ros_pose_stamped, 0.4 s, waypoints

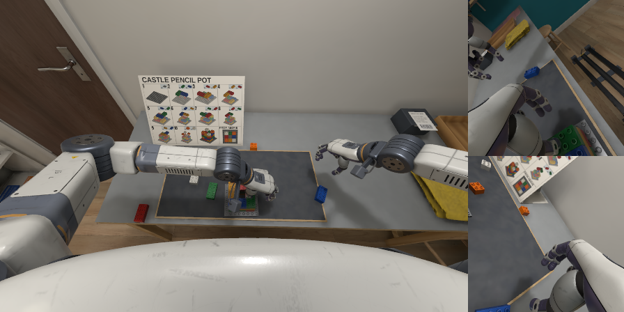R 426 -337 142, 0 0 -100, 87 49 0, 55, tips 14 12 125, 24 81 126, 6 82 125, -10 40 66, -22 39 59. L 331 -93 95, 0 0 -100, 2 100 0, 43, tips 15 -18 124, 24 -76 125, 6 -76 125, -10 -40 66, -21 -39 60. Base. Head -1 58. Camera 119 -2 696, 53 -1 -85, -2 -100 0
right_pose: {position: {x: 0.4256, y: -0.3368, z: 0.1420}, orientation: {x: -0.504, y: -0.864, z: 0.002, w: 0.001}}
right_gripper: {position: 0.0546}
right_thumb: {thumb_x: 0.0144, thumb_y: 0.0118, thumb_z: 0.1248}
right_index: {index_x: 0.0236, index_y: 0.0813, index_z: 0.1255}
right_middle: {middle_x: 0.0064, middle_y: 0.0815, middle_z: 0.1254}
right_ring: {ring_x: -0.0097, ring_y: 0.0398, ring_z: 0.0656}
right_little: {little_x: -0.0217, little_y: 0.0391, little_z: 0.0593}
left_pose: {position: {x: 0.3311, y: -0.0931, z: 0.0947}, orientation: {x: -0.010, y: -1.000, z: -0.001, w: 0.001}}
left_gripper: {position: 0.0432}
left_thumb: {thumb_x: 0.0149, thumb_y: -0.0180, thumb_z: 0.1244}
left_index: {index_x: 0.0240, index_y: -0.0763, index_z: 0.1255}
left_middle: {middle_x: 0.0060, middle_y: -0.0762, middle_z: 0.1253}
left_ring: {ring_x: -0.0097, ring_y: -0.0402, ring_z: 0.0656}
left_little: {little_x: -0.0212, little_y: -0.0388, little_z: 0.0595}
base: {forward: 0.0000, left: 0.0000, turn_left: 0.000}
head: {pan: -0.020, tilt: 1.010}

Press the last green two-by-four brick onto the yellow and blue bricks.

right_pose: {position: {x: 0.4255, y: -0.3366, z: 0.1418}, orientation: {x: -0.504, y: -0.864, z: 0.002, w: 0.001}}
right_gripper: {position: 0.0548}
right_thumb: {thumb_x: 0.0145, thumb_y: 0.0114, thumb_z: 0.1248}
right_index: {index_x: 0.0237, index_y: 0.0817, index_z: 0.1256}
right_middle: {middle_x: 0.0057, middle_y: 0.0814, middle_z: 0.1255}
right_little: {little_x: -0.0216, little_y: 0.0391, little_z: 0.0595}
left_pose: {position: {x: 0.3506, y: -0.0280, z: 0.1135}, orientation: {x: -0.043, y: -0.999, z: -0.001, w: 0.001}}
left_gripper: {position: 0.0538}
left_thumb: {thumb_x: 0.0148, thumb_y: -0.0127, thumb_z: 0.1242}
left_index: {index_x: 0.0233, index_y: -0.0816, index_z: 0.1254}
left_middle: {middle_x: 0.0068, middle_y: -0.0815, middle_z: 0.1252}
left_ring: {ring_x: -0.0097, ring_y: -0.0403, ring_z: 0.0652}
left_little: {little_x: -0.0210, little_y: -0.0388, little_z: 0.0595}
base: {forward: 0.0000, left: 0.0001, turn_left: 0.000}
